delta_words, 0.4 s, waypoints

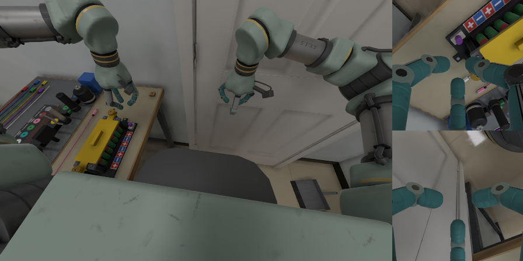R 138 379 338, 1 100 0, -95 1 -30, 36, tips 0 -26 132, 23 12 132, -22 13 132. L -262 352 328, -17 98 -7, -25 -11 -96, 21, tips 0 19 146, 16 -9 146, -16 -9 147. Base. Camera 518, 0 86 51, 100 0 0

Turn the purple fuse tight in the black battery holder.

R right 0 close 1t500500500i500499500m500501500 L right 5 up 7 near 1 tipaway 0 open 1t500500500i500500500m500500500 B500500500
